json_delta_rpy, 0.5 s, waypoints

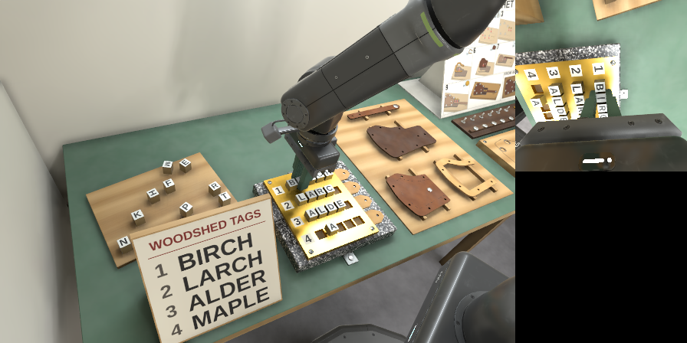R 479 -50 51, 0 0 -100, 90 -43 0, 17. Base. Camera 300 381 554, 37 -57 -74, -76 -64 10

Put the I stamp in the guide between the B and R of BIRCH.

{"arm": {"position": {"x": -0.1, "y": 0.0, "z": 0.4}, "rotation": {"roll": 0.0, "pitch": -0.1, "yaw": 0.0}, "grip": 0.29}}
